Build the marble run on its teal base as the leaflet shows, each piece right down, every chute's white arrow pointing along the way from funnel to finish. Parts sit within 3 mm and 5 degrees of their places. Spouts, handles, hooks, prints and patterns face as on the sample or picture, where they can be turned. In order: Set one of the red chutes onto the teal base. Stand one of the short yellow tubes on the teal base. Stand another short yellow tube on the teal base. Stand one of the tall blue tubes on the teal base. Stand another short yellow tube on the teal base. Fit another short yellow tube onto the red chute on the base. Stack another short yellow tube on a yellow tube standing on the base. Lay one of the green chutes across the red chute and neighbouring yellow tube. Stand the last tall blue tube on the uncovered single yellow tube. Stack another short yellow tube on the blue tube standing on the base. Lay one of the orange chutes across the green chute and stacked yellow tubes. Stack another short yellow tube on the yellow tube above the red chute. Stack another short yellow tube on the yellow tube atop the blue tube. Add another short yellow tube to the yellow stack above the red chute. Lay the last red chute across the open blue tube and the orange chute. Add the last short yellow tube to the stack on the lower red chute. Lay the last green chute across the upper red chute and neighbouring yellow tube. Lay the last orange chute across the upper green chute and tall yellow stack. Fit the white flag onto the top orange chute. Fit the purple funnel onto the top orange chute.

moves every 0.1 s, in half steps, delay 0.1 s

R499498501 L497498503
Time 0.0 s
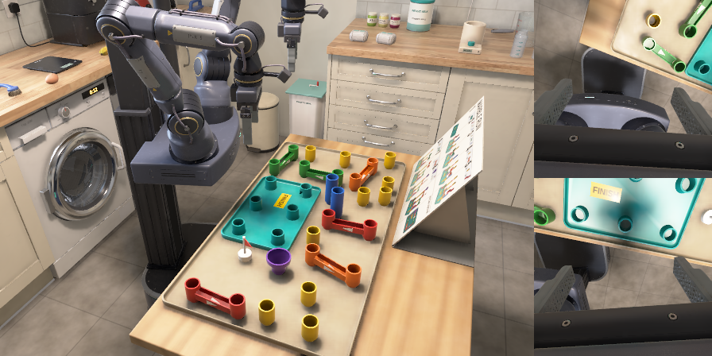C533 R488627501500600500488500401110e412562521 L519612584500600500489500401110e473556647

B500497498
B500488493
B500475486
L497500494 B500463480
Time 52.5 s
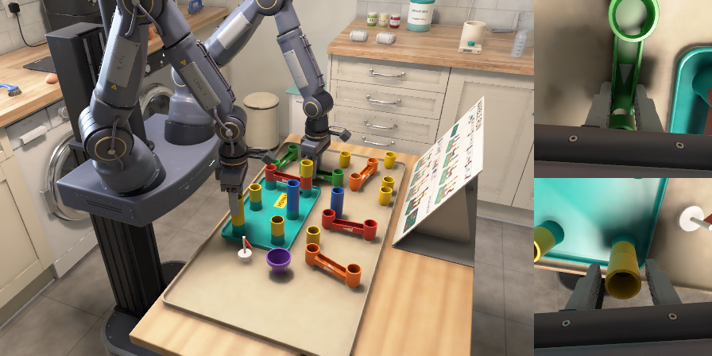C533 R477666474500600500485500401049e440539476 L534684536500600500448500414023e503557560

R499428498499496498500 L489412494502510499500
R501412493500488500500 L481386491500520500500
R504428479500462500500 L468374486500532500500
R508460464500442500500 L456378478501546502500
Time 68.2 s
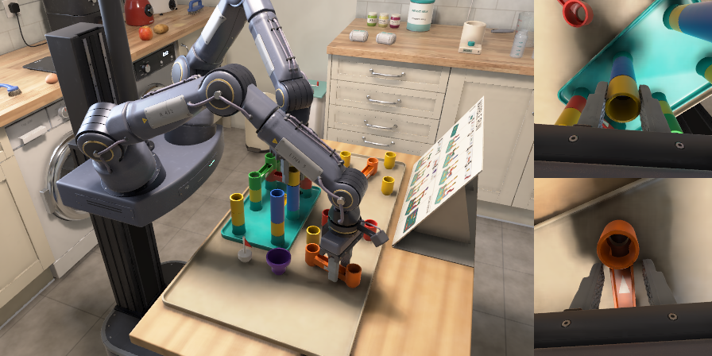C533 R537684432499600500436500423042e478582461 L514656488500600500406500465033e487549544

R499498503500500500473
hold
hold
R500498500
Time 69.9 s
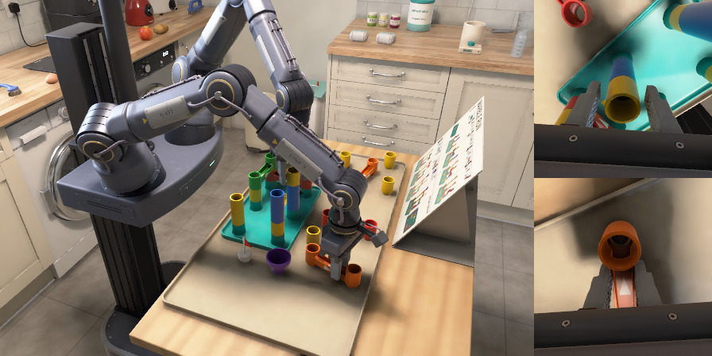C533 R537684432500600500436500423023e478582461 L514657488500600500406500465049e487550544

R490422511500492500500 L506422504500498500500
R480400519500484500500 L522404510500496500500
R472388532500474500500 L558426523500490500500
R464390542501464502500 L593466538500482500500
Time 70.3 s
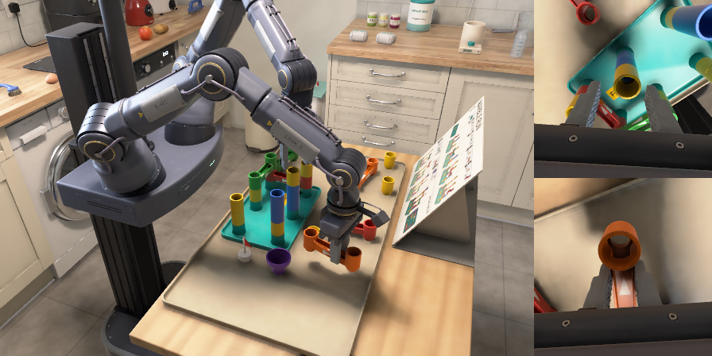C533 R536670434501600500441500420023e473572463 L516642489500600500407500464049e484545550

R460388548501458502500e443420525 L616504546500478500500
R456394550501456502500e439426524 L616526546500480500500
R446414561500446500500 L610542544500480500500
R432438575500434500500 L610554544500480500500
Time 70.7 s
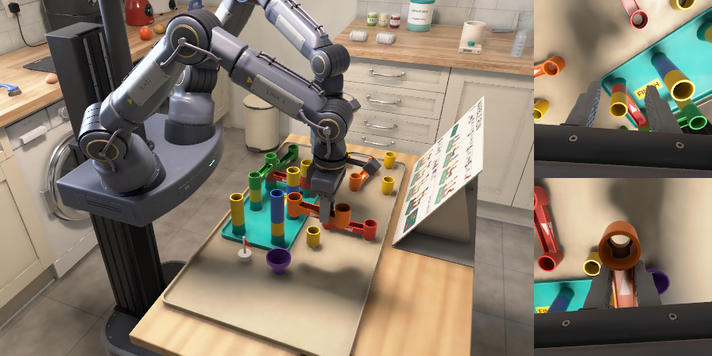C533 R528648443500600500464500407023e461555467 L537640497500600500412500452049e491549552

R422470586501424502500 L605558542499480498500
R416488593501418502500 L608560543499480498500
R413498596498414501500 L607558541501482497500
R415500596500414500500 L605558542501482497500
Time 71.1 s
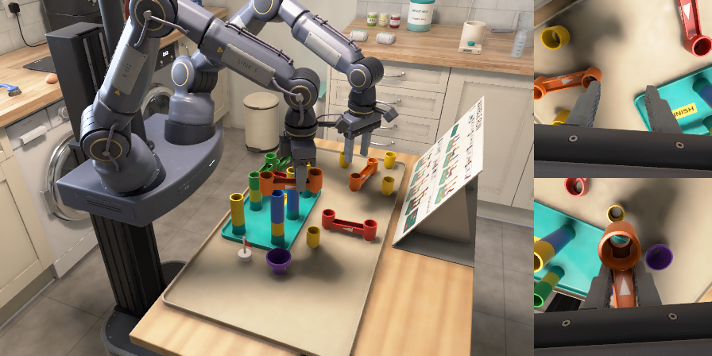C533 R513640459500600500515500401023e445543470 L560652505499600500420499440049e504561550

R415504596501416502500 L597560539499482498500
R418510592501418502500 L587562534499484498500
R423526588500422500500 L560560522499488498500
R429542578500430500500 L532552513
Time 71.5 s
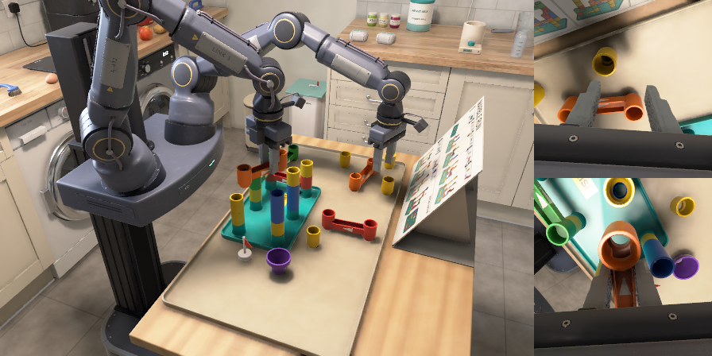C533 R496641479500600500569500427023e433537470 L580664513500600500428500431049e515579549

R448548555501450502500 L510530502
R467542534501470502500 L502510499
R484526513
hold
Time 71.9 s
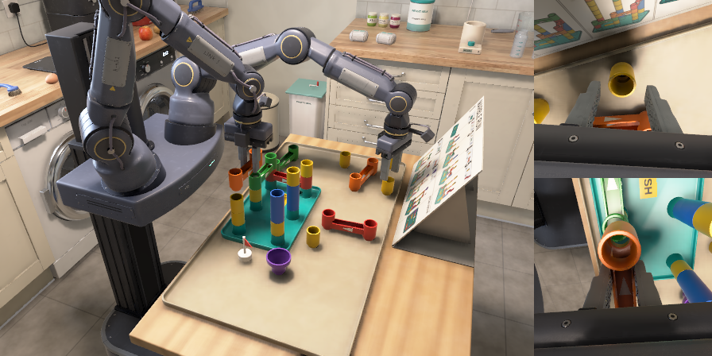C533 R486649490500600500590500457023e433536472 L585672515500600500430500429049e518587548

R498500501500500500500
hold
R498500501 L498502501
R500508500 L498520501
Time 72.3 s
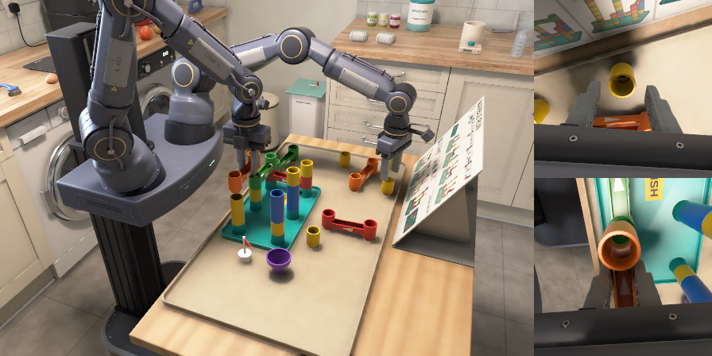C533 R485651492500600500592500460023e434537472 L585672515500600500430500429049e518587548

R500520500e516506511 L499542503
R500524500e518508512 L497556503
R498522501e517506508 L499554503500500500460
R497520499e517506504 L497532499500500500460
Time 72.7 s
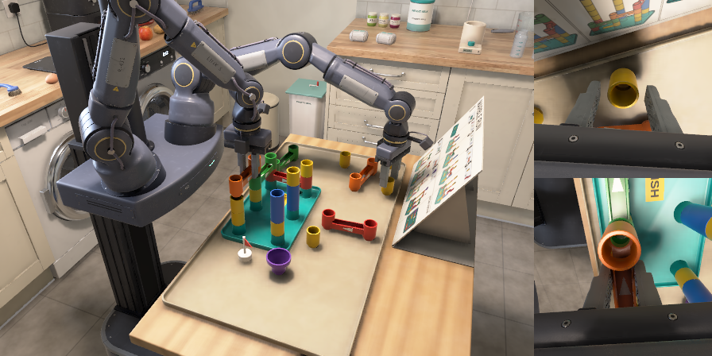C533 R485655492500600500592500460023e436538474 L585679515500600500430500429049e520591548

R497520497e517506504 L497512499500500500460
R496518500e515506504
R496518500
R496514502 L498498501500500500466
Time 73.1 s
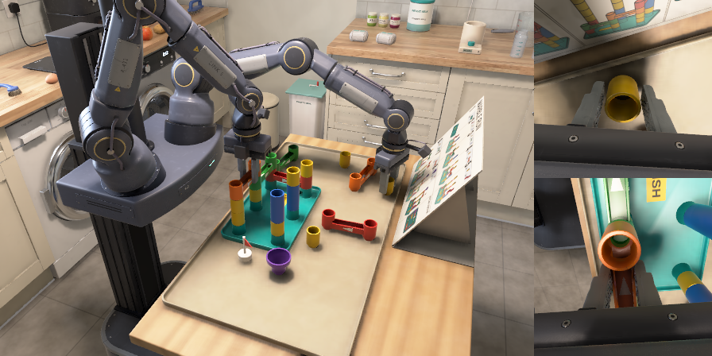C533 R485658491500600500592500460023e438539474 L585683515500600500430500429034e520594548

R499514503500500500500
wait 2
R499506503
R498502501500500500526
R498500501
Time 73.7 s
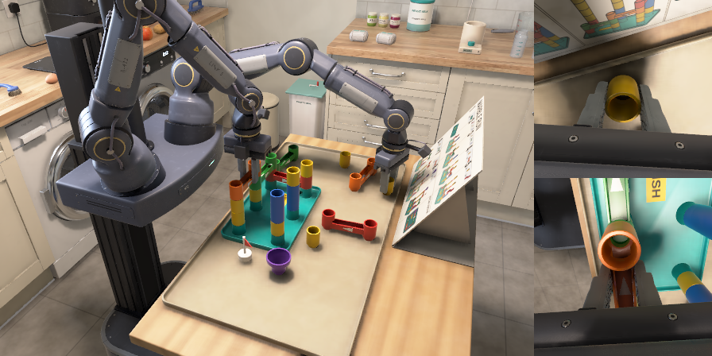C533 R485658491500600500592500460023e438539474 L585683515500600500430500429033e520594547

hold
hold
hold
hold
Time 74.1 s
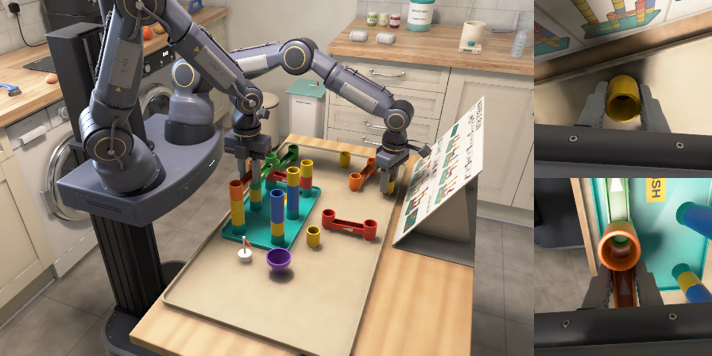C533 R485658491500600500592500460033e438539474 L585683515500600500430500429033e520594548

hold
hold
R497494499 L497494499
R497474499 L494478501
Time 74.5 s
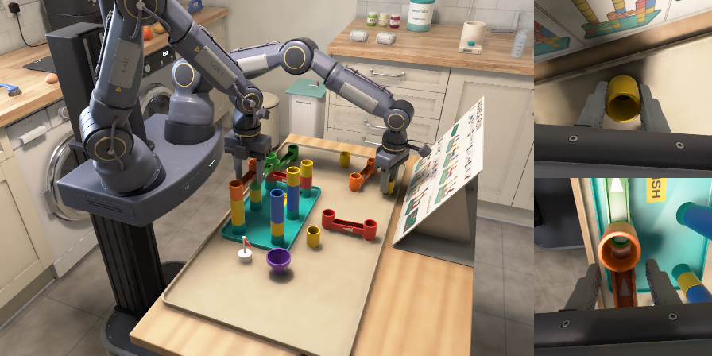C533 R485658492500600500592500460049e438539474 L585683515500600500430500429033e520594548

R505450496500502500500 L487456499
R529438477500510500500 L461438500
R556448454500518500500 L428434499
R579492435500524500500 L403436498
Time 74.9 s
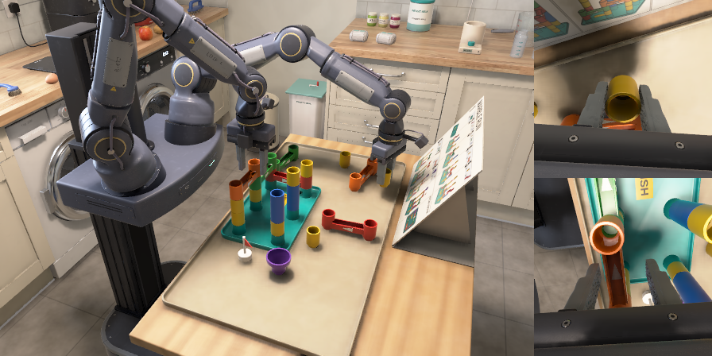C533 R489648488500600500590500456049e434537472 L580674515500600500430500429033e518585549

R590536426500528500500 L392440497
R595564422500530500500 L387444496
R592568425499530498500 L387446496
R589568429499528498500 L385444497
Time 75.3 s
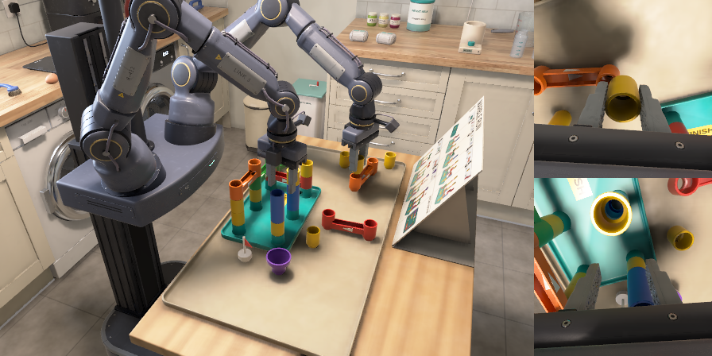C533 R508655473499600500579501439049e447544469 L558663514501600500430500429033e506563553

R584568433499526498500e584574488 L385444497
R563564449499520498500e569566492 L387446496
R538556468499512498500 L392454497
R515532489 L414472498
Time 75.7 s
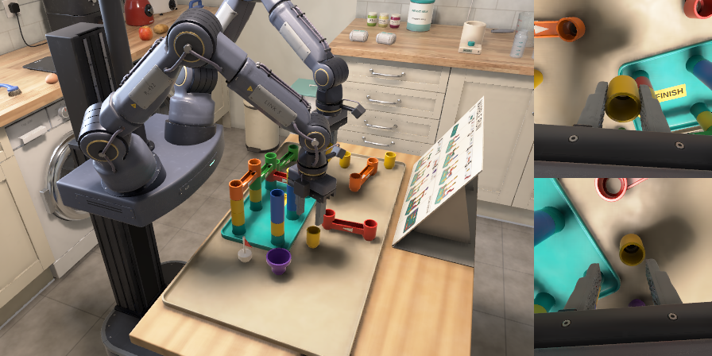C533 R523669461499600500568501427049e463557466 L535652514501600500430500429033e492548558

R504512498 L438492498
L469502498
hold
hold
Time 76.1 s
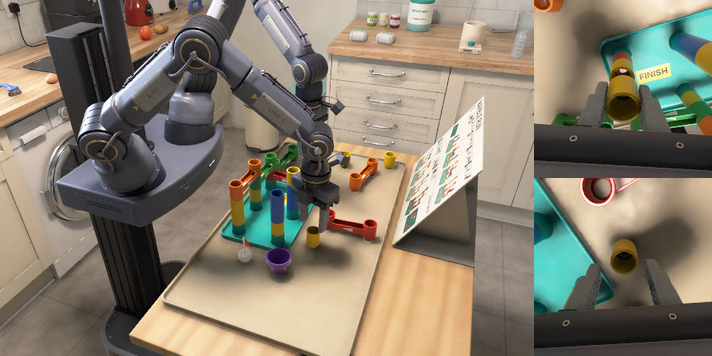C533 R525672460500600500568500426049e466561466 L525650513500600500430500429033e485543560

hold
R500522500500502500500 L499510503
R502544499 L499520503
R500560500 L498524501
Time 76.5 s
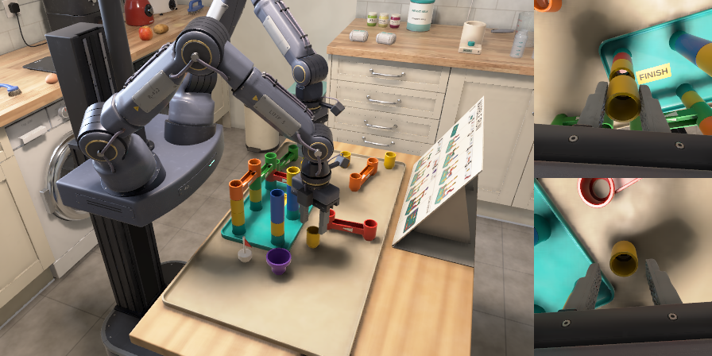C533 R525674460500600500567500426049e467561466 L525652513500600500430500429033e485543560

R500552500500500500460 L498522501e505506482
R496534502500500500460 L496520502
R498512501499500498460 L496518502
R498500501499500498460 L496518502
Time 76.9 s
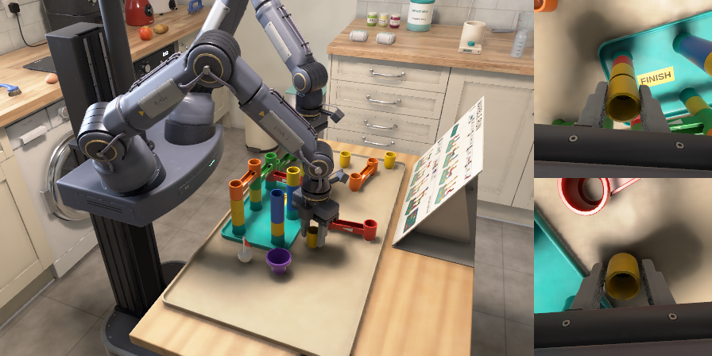C533 R525684460499600500567500426034e471568465 L525656513500600500430500429033e486544557

L497516503
L497514503
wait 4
L498506501
L498502501500498500516
L498500501
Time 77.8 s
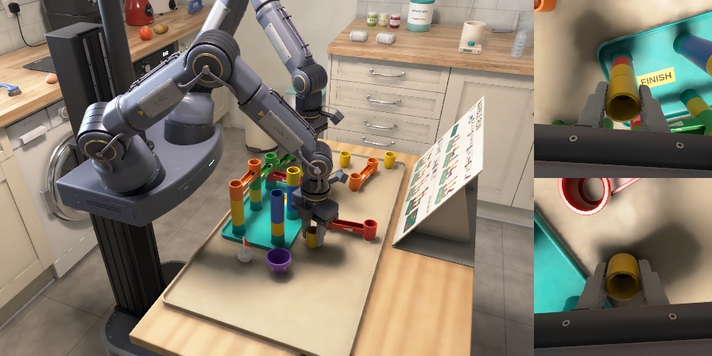C533 R525684460500600500567500426033e471568466 L525657513500600500430500429033e487545557

hold
hold
R498494501 L498494501
R498476501 L498472501
